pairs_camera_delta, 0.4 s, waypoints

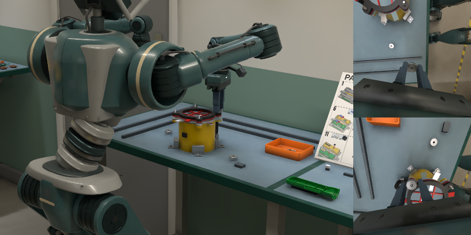R 141 -33 1977, 0 96 28, -39 25 -88, 32. L -120 -114 2042, -1 96 28, -86 14 -49, 24. Base. Camera 659, 1 -96 -28

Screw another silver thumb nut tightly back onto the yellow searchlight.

R: position x=+0 y=-5 z=-1 rotation rx=+0.0 ry=-0.2 rz=-0.1 | L: position x=+0 y=+0 z=+0 grip=-24 | base forward=+0 left=+0 turn_left=+0.0
